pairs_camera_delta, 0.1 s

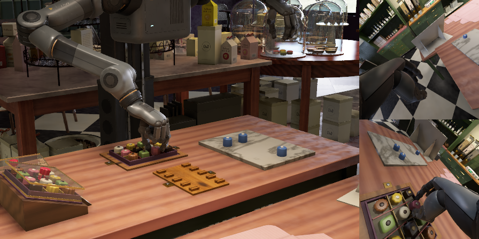R -68 77 1491, 3 96 27, 92 8 -39, 11, tips 16 26 123, 25 64 125, 6 44 66, -13 41 59. L 356 -300 1876, 1 96 27, -72 -18 67, 32, tips 17 -23 124, 26 -71 125, 6 -71 124, -15 -72 121. Camera 506, -1 -96 -27

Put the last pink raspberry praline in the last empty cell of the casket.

R: position x=+0 y=+0 z=+0 grip=+4 thumb thumb_x=+0 thumb_y=-4 thumb_z=+0 index index_x=+0 index_y=+4 index_z=+0 middle middle_x=+0 middle_y=+0 middle_z=+0 ring ring_x=+0 ring_y=+0 ring_z=+0 | L: position x=+0 y=+0 z=+0 thumb thumb_x=+0 thumb_y=+0 thumb_z=+0 index index_x=+0 index_y=+0 index_z=+0 middle middle_x=+0 middle_y=+0 middle_z=+0 ring ring_x=+0 ring_y=+0 ring_z=+0
